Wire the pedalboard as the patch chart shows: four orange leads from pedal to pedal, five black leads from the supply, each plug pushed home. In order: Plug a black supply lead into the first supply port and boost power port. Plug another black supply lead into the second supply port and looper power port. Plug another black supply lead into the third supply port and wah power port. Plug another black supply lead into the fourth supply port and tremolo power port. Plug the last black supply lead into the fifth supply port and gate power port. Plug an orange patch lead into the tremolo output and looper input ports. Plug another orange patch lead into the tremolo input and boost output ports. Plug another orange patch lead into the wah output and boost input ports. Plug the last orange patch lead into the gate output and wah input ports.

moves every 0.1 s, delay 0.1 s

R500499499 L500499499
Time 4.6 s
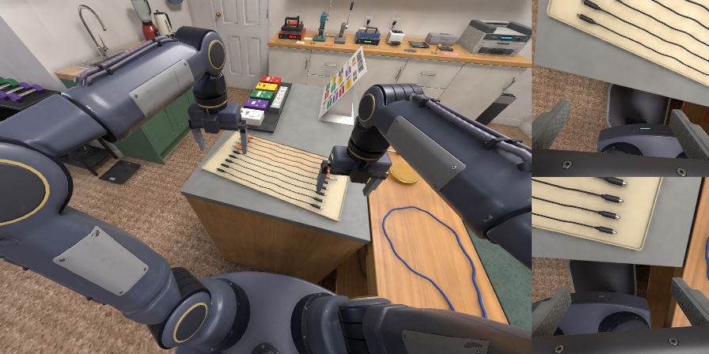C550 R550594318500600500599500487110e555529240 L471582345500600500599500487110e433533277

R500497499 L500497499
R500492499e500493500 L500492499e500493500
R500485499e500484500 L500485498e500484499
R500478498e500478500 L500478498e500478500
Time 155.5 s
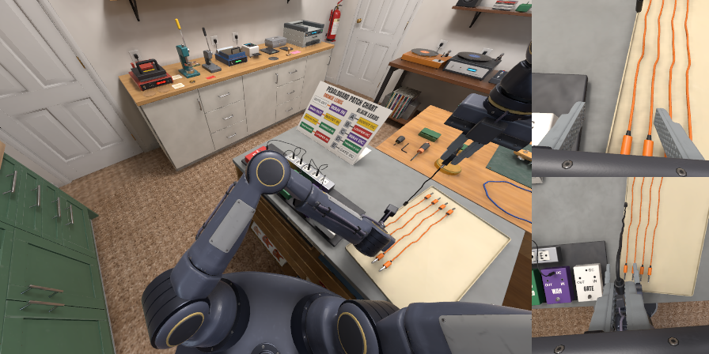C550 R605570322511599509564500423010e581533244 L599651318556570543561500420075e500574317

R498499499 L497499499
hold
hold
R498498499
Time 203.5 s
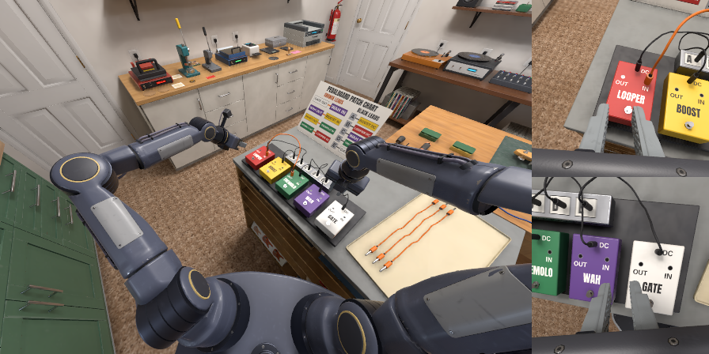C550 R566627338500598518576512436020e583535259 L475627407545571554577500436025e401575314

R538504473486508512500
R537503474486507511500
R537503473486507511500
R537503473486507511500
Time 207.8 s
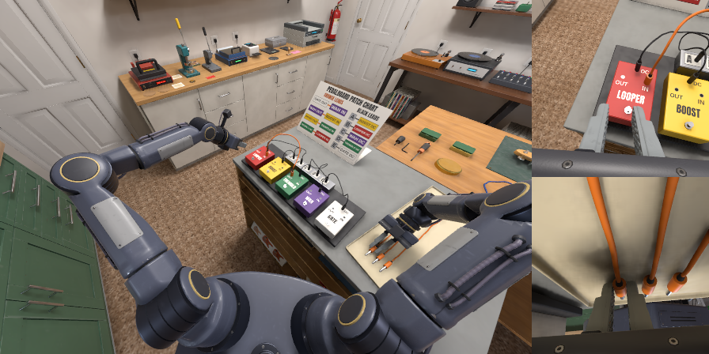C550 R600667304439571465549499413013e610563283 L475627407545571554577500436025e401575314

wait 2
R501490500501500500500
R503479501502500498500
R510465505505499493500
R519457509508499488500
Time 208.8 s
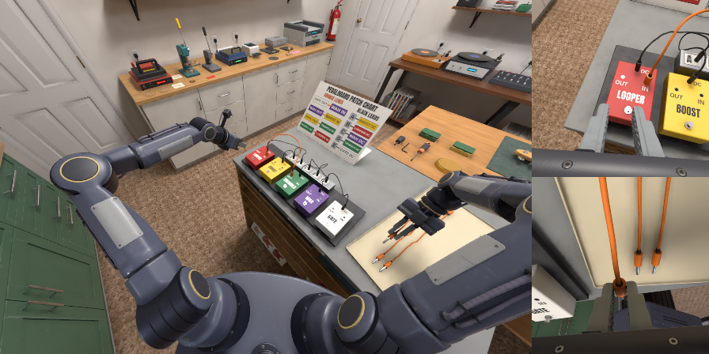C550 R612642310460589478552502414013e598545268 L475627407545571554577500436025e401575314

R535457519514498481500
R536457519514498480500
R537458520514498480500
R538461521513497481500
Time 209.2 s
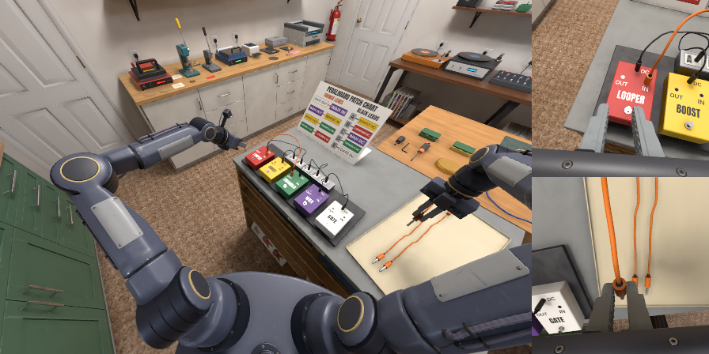C550 R627625318487599496555503417013e591539260 L475627407545571554577500436025e401575314

R541463522513498481500
R542465523514498481500
R545465524514498480500
R545468524514498480500
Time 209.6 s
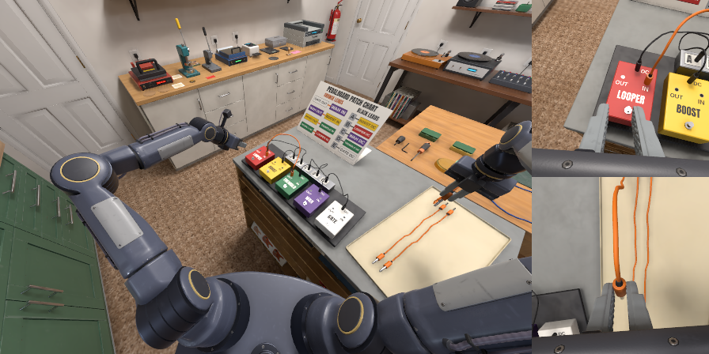C550 R645609328514598515559504419013e590538257 L475627407545571554577500436025e401575314

R547470525514498480500
R548470525514498480500 L501500498500500500540
R548471526514498481500 L506500493500500500540
R546472525513498482500 L514500487500501500540
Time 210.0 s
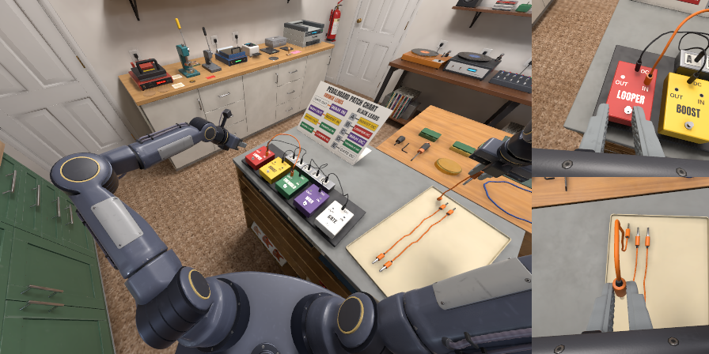C550 R664597339540585533562502421013e591539260 L475628407545571554577500436025e401574313

R543474522512498483500 L525500478500502500540
R538476519511498485500 L532501472500502500531
R531477516508499489500 L537501467501502500500
R525478513505500494500 L538501467500502500500e518480499
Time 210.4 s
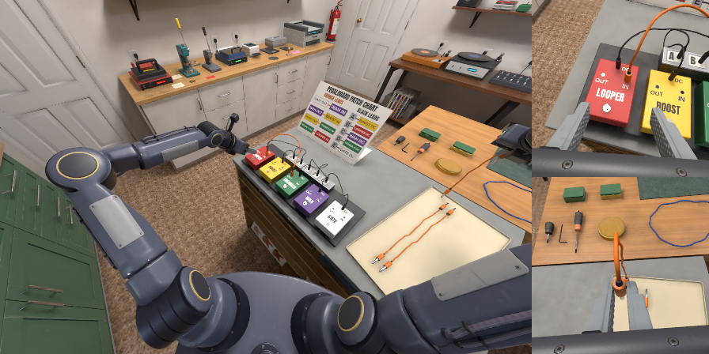C550 R682586348556568547564500423013e595542264 L486628398546571553575500434075e406566312

R519478511502500497500 L539501466500502500500e520482500
R515480508 L539501466500502500500
R511484505 L539501466500503500500
R507487503 L539501466500503500500
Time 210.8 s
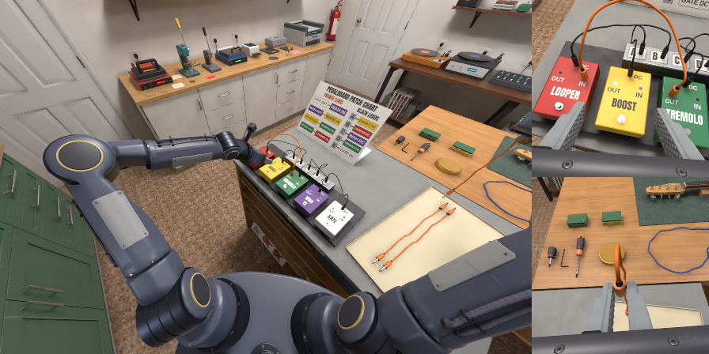C550 R689577353559565549564499423013e599547270 L503629384548571552573501432075e415558311

R499490500 L540502465500503500500
R491491496500500501500 L539501466e525492506
R484490493498500502500 L538501466499502499500e524496508
R479489492497500503500 L539501465499503499500e525498510
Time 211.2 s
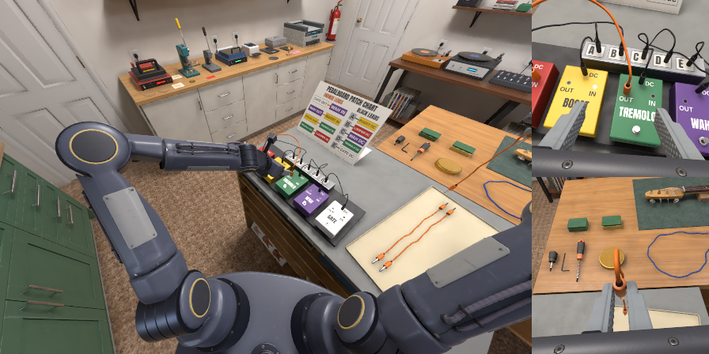C550 R689573352558566548564500423013e598546270 L520629369549571551571501429075e426553313

R475490490496500505500 L538502467e527499511
R470490488496500506500 L539502466500502500500e529501511
R465493485495500506500 L538501466500503500500e530502511
R460495483494500507500 L538501466500503500500e531503511
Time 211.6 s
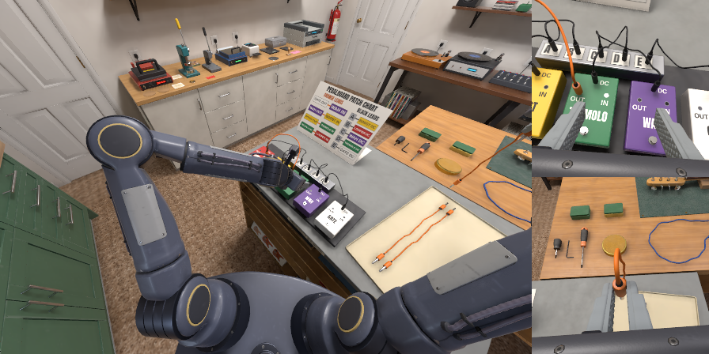C550 R678570349553572545564500423013e593541265 L536630356551571548568500427075e438553317

R454496482493500508500 L538501466500503500500
R450497481492500509500 L538501467
R444497478491500510500 L539501467500502499500
R439496476491500511500 L540501466500503499500
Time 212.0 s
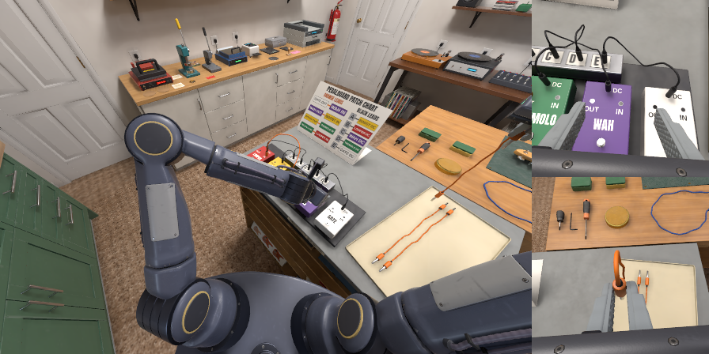C550 R659569341544582537564500423013e586536256 L553631342553571547566500425075e454555320

R438496475490500512500 L539501466500503500500
R439496476490500512500 L538501466500502500500
R442496478491500511500 L538503468500502500500
R445496478491500510500 L540505469500503500500e543512497
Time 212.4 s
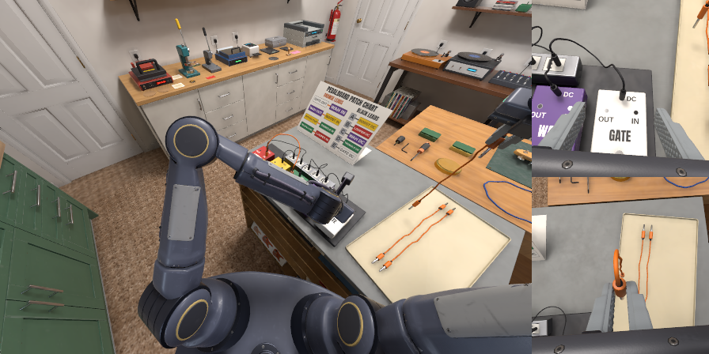C550 R634568332531592525564500423013e582534248 L570632328554571545563500422075e471557320

R450497480492500509500 L542509473e545517497
R457498483493500508500 L542514479501502499500
R461499486494500507500 L541521487
R466498487495500507500 L538524494
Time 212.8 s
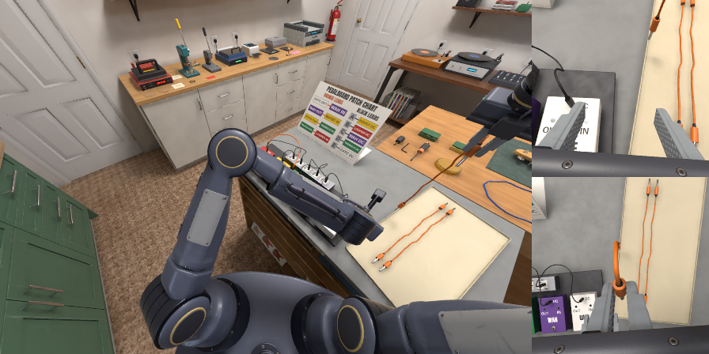C550 R615567324520597515564499423013e581534244 L588637318556571543561501421075e490565318

R472499489496500506500 L528520499
R477499491497500504500 L518514501
R481499493497499503500 L508506501
R486498495
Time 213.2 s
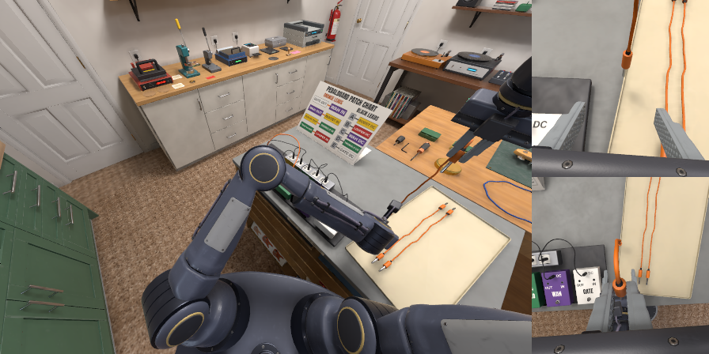C550 R604567321513599510564500423013e581534242 L598646317556571543561501421075e499571316

R492499497499500501500
hold
hold
hold
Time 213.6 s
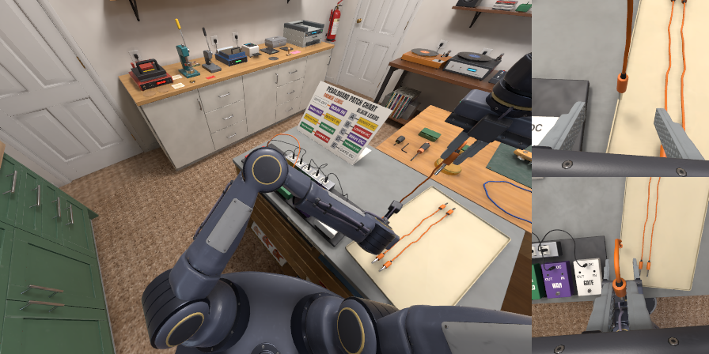C550 R602567320511599508564499423013e581533242 L599646317556571543561501420075e499571316

hold
hold
R498498499 L497499500
hold
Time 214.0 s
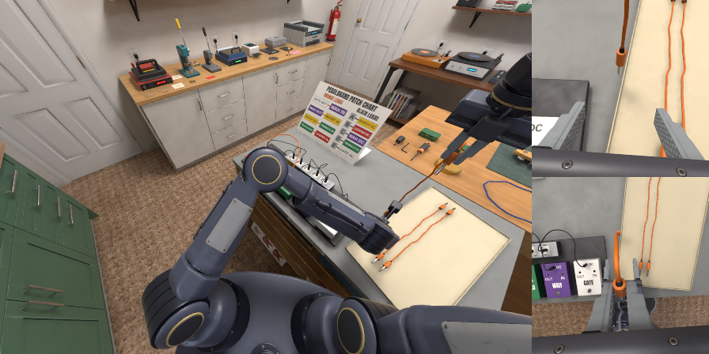C550 R602567320511599508564499423013e581533242 L599646318556571543561501420075e498571316

hold
hold
hold
hold
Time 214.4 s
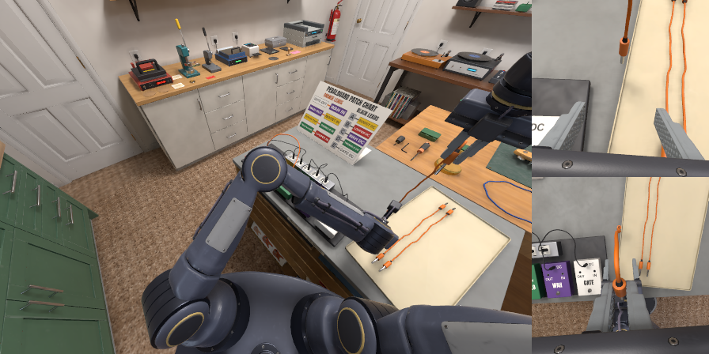C550 R602567320511599508564499423013e581534242 L598646318556571543561501420075e498571316

hold
hold
hold
hold
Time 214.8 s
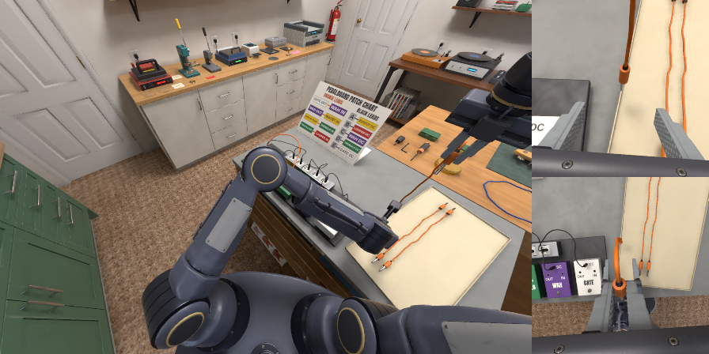C550 R602567320511599509564499423013e581534242 L598646318556571543561501420075e498571316

hold
hold
hold
hold
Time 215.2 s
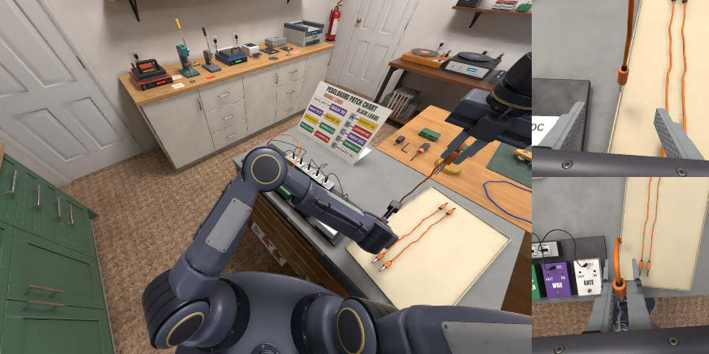C550 R602567320511599509564499423013e581534242 L598646318556571543561501420075e498571316

hold
hold
hold
hold
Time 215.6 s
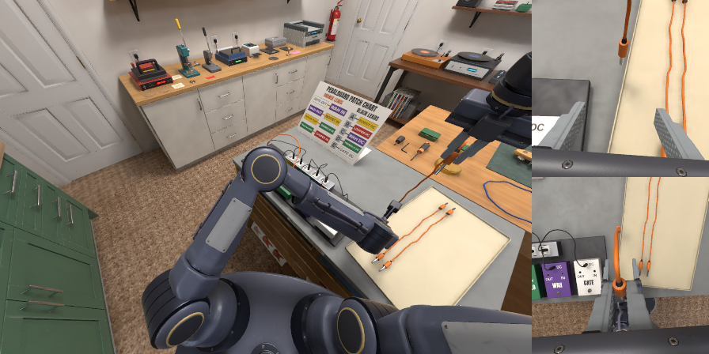C550 R602567320511599509564499423013e581534242 L598646318556571543561501420075e498571316

hold
hold
hold
hold
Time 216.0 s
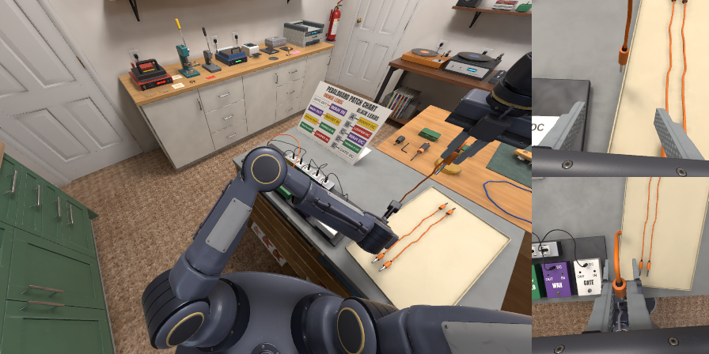C550 R602567320511599509564499423013e581534242 L598646318556571543561501420075e498571316

hold
hold
hold
hold
